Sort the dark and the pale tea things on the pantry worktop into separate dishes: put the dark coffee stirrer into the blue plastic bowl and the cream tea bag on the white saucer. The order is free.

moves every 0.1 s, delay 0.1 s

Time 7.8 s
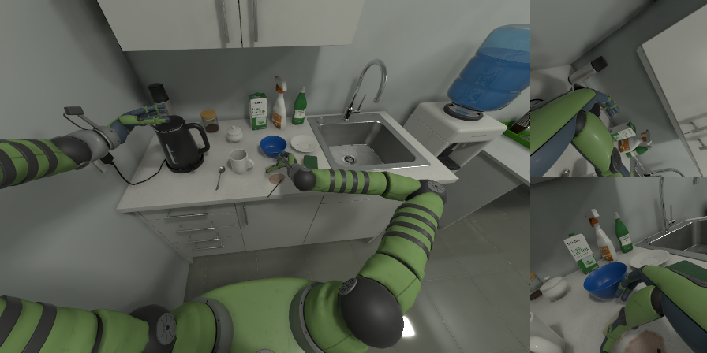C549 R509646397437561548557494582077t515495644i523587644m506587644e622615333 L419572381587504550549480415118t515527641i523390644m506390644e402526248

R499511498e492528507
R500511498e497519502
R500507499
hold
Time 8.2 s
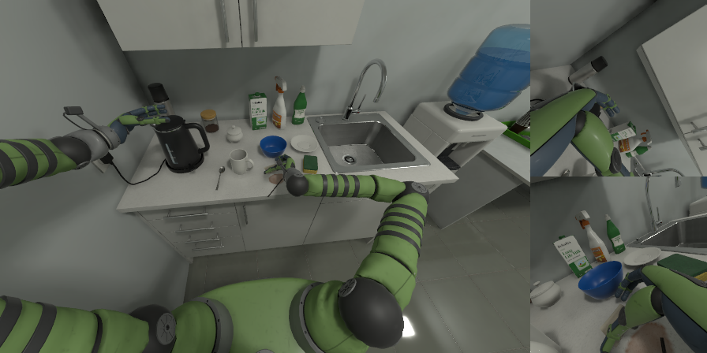C549 R508649397440560552562495578077t515495644i523587644m506587644e620623335 L419572381587504550549480415118t515527641i523390644m506390644e402526248

hold
hold
hold
Rt500506501i500494500m500495500
Rt500511502i500489500m500489500
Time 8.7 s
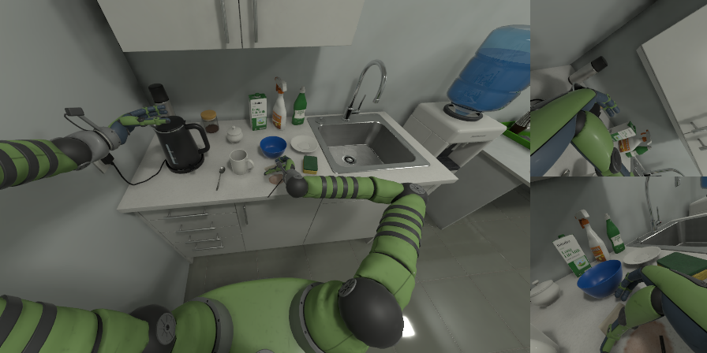C549 R509650397440560552562494578075t515497644i523585644m506587643e620623335 L419573381587504550549480415118t515527641i523390644m506390644e402526249

Rt500512502i500488500m500488500 L500499499
Rt500512501i500488500m499488500
Rt500511501i500488500m499488500
Rt500512500i500488500m499488500
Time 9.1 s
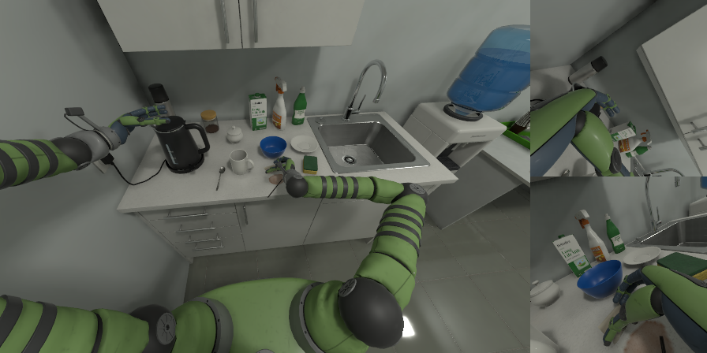C549 R509650397440560552562494578044t515512646i523569644m507573644e620623335 L419573381587504550549480415118t515527641i523390644m506390644e402526249

Rt500512500i500488500m500488500
Rt500512500i500490500m500488500
Rt499505500i500495500m500488500
Rt499504500i500497500m499494500
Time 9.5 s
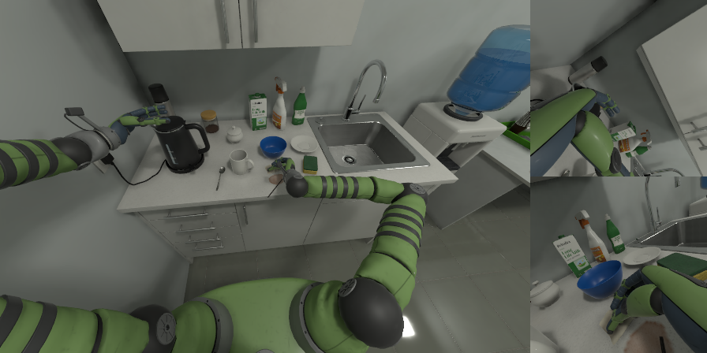C549 R509650397440560553562494578019t515525647i523556644m507561645e620623335 L419573381587504550549480415118t515527641i523390644m506390644e402526249

Rt500501500m499498499
Rt500505500i499496499m499498498
Rt501509500i499494498m499496498
Rt501510500i499494498
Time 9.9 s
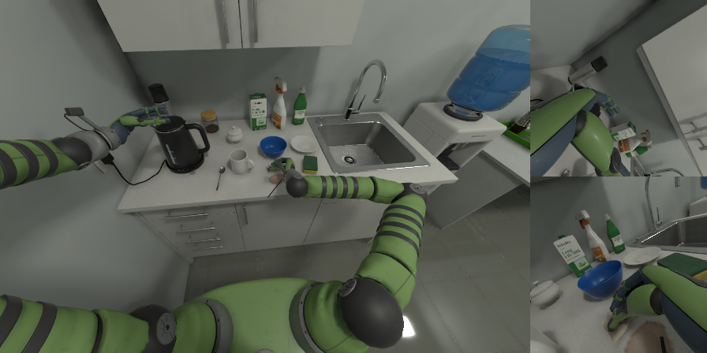C549 R509650397440560553562494578011t515530647i523552643m507560643e620623335 L419573381587504550549480415118t515527641i523390644m506390644e402526249

Rt500508500m499495499
Rt500504499i500497499
Rt500501500i500498500
Rt500500499m500497500
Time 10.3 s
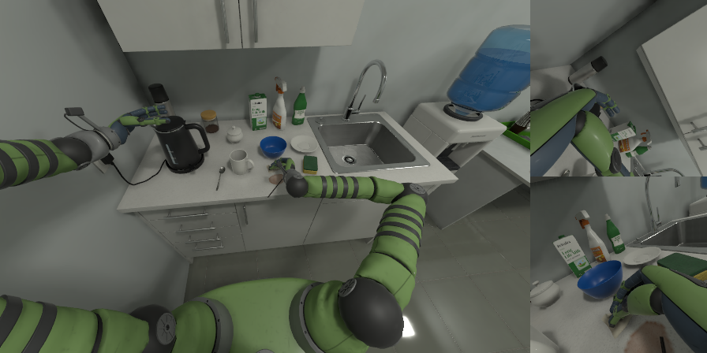C549 R509650397440560553562494578006t515534646i523551643m506558643e620623335 L419573381587504550549480415118t515527641i523390644m506390644e402526249

hold
Rt500499500i500499500
Rm500497500
R499499499
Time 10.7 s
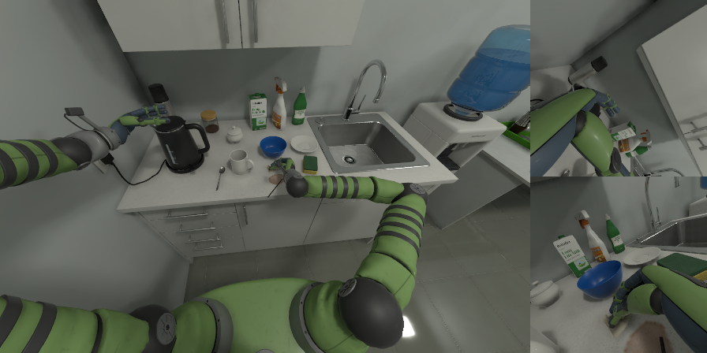C549 R509650397440560553562494578007t515532646i523550643m507557643e620623335 L419573381587504550549480415118t515527641i523390644m506390644e402526249

R500490499499499500500
R502479500499498499500e503480498 Le500501501
R510467501498497498500e511455489
R519463502497496497500e518447480
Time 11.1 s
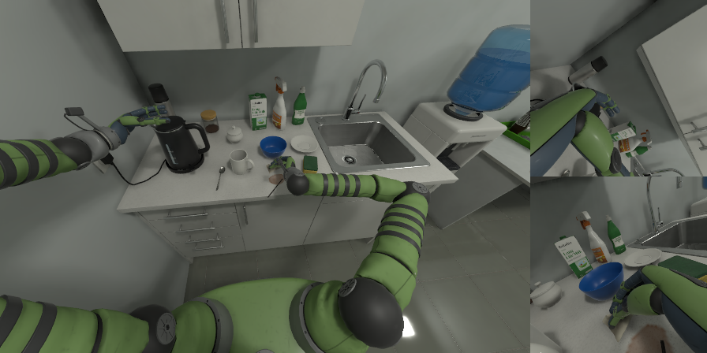C549 R509645397440562551561495579006t515532646i523550643m506555643e621617334 L419573381587504550549480415118t515527641i523390644m506390644e402526248

R526465502497496496500e522454474
R527473502498496497500e521469473
R520483501e516484480
hold
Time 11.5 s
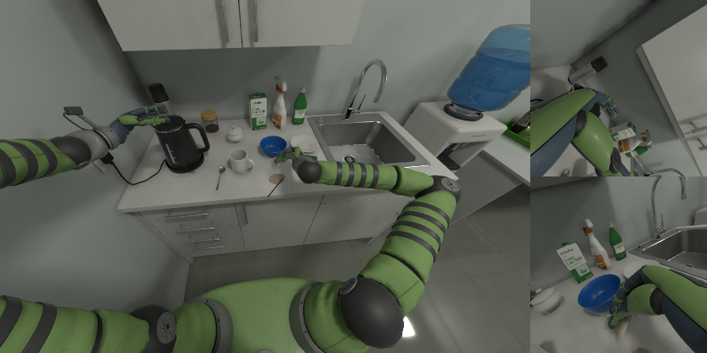C549 R517635398440565546557495582006t515532646i523550643m506555643e628604326 L419572381587504550549480415118t515527641i523390644m506390644e402526248

hold
hold
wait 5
R508489501499500499500
R516479505
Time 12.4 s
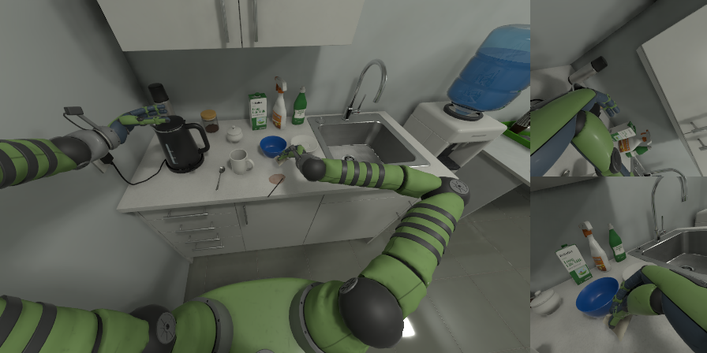C549 R518635398440565546557495582006t515532646i523550643m506555643e629604324 L419572381587504550549480415118t515527641i523390644m506390644e402526248

R527469512499500498500
R534467518499500498500
R539471529498500497500
R541479537498500497500
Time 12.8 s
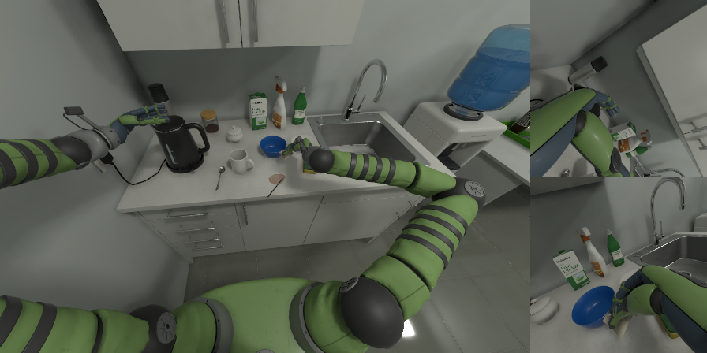C549 R527626402441567545557495582006t515532646i523550643m506555643e634597317 L419572381587504550549480415118t515527641i523390644m506390644e402526248

R541490545498500496500
R540500549498500496500
R538509551497500496500
R535514551497500496500
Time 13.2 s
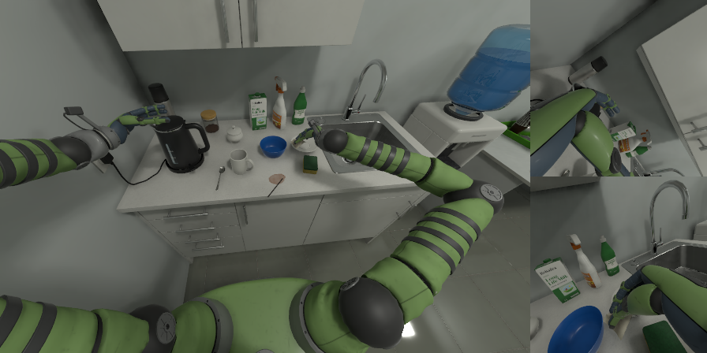C549 R540623417444571543557495582006t515532646i523550643m506555643e634596316 L419572381587504550549480415118t515527641i523390644m506390644e402526248

R532517550498500496500
R529518547498500496500
R525516541499500496500
R520513533499501497500
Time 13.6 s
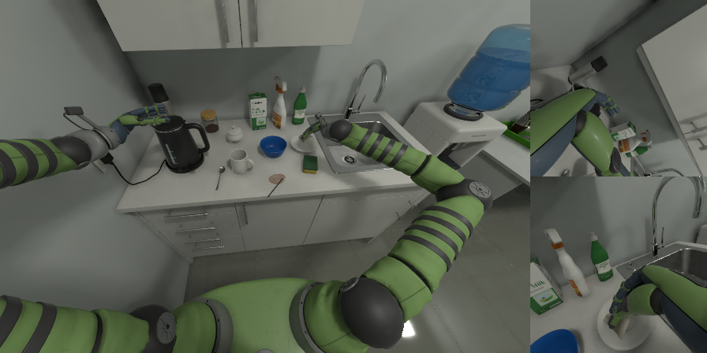C549 R551629433447575540556495583006t515532646i523550643m506555643e632599320 L419572381587504550550480415118t515527641i523390644m506390644e402526248

R513508521
hold
R502500503500500499500
hold
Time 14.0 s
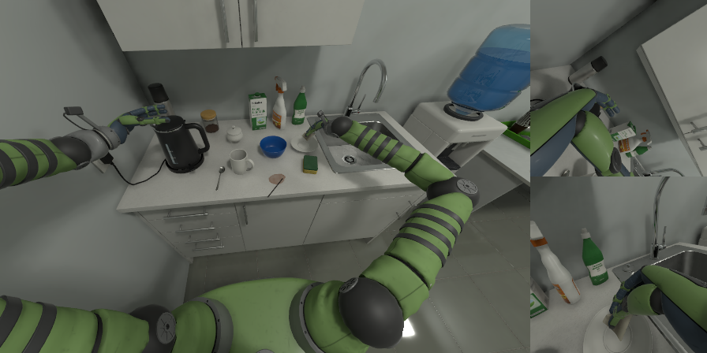C549 R556632441449576540556495582006t515532646i523550643m506555643e630601322 L419572381587504550549480415118t515527641i523390644m506390644e402526248

hold
hold
R497509500
R495520502
